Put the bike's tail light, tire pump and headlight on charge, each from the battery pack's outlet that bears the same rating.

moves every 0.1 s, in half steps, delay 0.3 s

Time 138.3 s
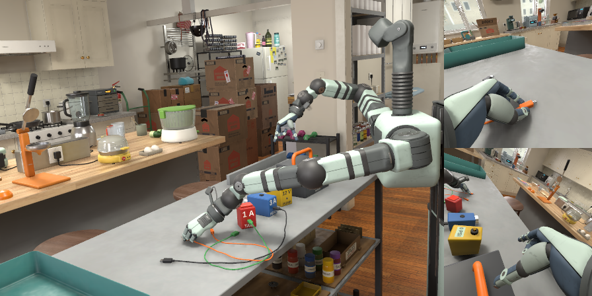C511 R562584696496593463401500510055t513493604i513584605m505537562r491534555e654545726 L461639582452577542566500575002t514471604i514451605m505462553r492464547e559582547

L531458495500508500500
L544454493500512500500
L559456489500514500500t501492498i501508497e516484427
L567456491500516500500t501491497i502510496
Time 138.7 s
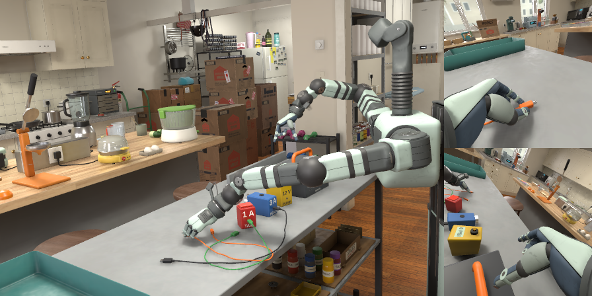C511 R562584696496593463401500510055t513493604i513584605m505537562r491534555e654545726 L465632582453577544568500574001t513470604i513451605m505462552r492464547e560577541

L572456490500516500500t501489497i502511496
L573456492500518500500t501487495i502512495
L573456492500518500500t501485495i502514495
L573456492500518500500t502484494i503516494
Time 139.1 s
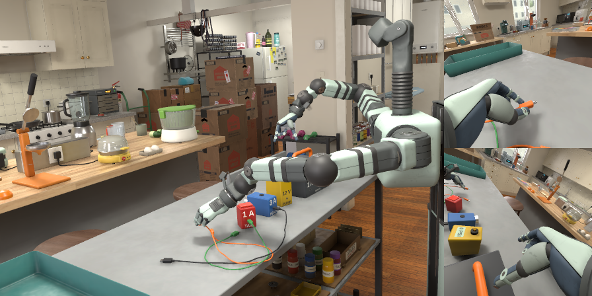C511 R562584696496593463401500510055t513493604i513584605m505537562r491534555e654545726 L478623580457576548575500566001t514470604i514451605m505462552r492464547e564573524

L573456492500518497500i503516493
L573456492500518497500
L566460492500516500500
L557466493500514500500e522494469
